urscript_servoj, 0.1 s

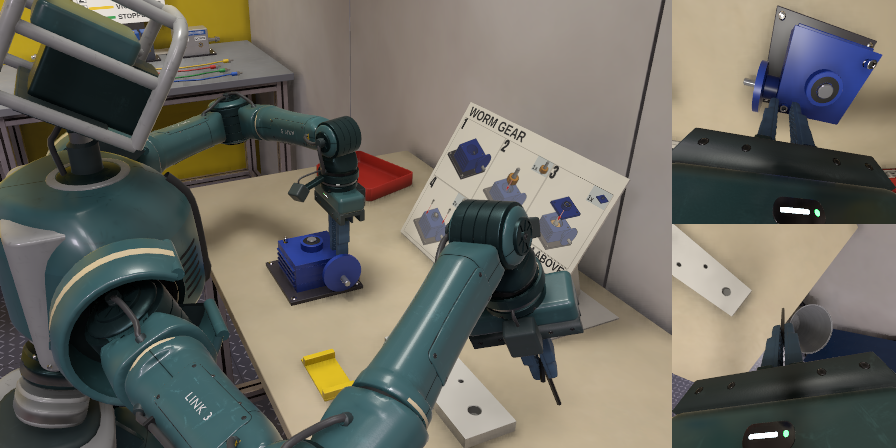R joints 113 80 -91 112 -92 87 -23, 453 -388 184, 44 0 -90, 74 -57 36, 4. L joints 90 37 -83 108 -87 98 -106, 422 124 77, 0 1 -100, -3 100 1, 17. Torso joints 317. Base. Camera 29 -831 666, 33 82 -47, 92 -38 -2
servoj([1.9785, 1.3972, -1.5884, 1.9587, -1.5993, 1.5155, -0.4067]) # right
rq_move(245) # right
servoj([1.5781, 0.6396, -1.4406, 1.8892, -1.5222, 1.7066, -1.8536]) # left
rq_move(216) # left
set_torso([0.317])
set_base([0.000, 0.000, 0.0000])

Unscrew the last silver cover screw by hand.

rq_move(254) # right
servoj([1.5639, 0.6410, -1.4234, 1.8890, -1.5272, 1.7146, -2.3878]) # left
set_base([0.000, 0.000, 0.0001])
